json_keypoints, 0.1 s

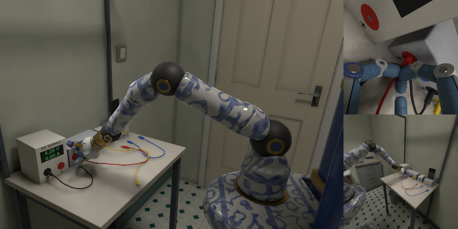R 742 -189 42, 68 -30 -67, -6 -93 36, 1, tips 0 -10 133, 4 3 130, -9 6 133. Base. Camera 287 668 564, 8 -94 -33, -99 -11 5
{"arm": {"points": [660.5, -153.0, 121.8, 742.8, -179.8, 38.1, 741.4, -199.0, 45.5], "thumb": [0.0, -9.5, 133.0], "index": [3.6, 2.8, 129.9], "middle": [-9.4, 5.7, 133.4]}, "base": [0.0, 0.0, 0.000]}

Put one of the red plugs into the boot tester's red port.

{"arm": {"points": [657.3, -152.6, 121.3, 739.8, -179.5, 37.7, 738.4, -199.0, 45.3], "thumb": [0.0, 5.0, 122.4], "index": [-9.8, -5.7, 117.6], "middle": [9.0, -4.8, 116.6]}, "base": [0.3, -0.1, 0.000]}
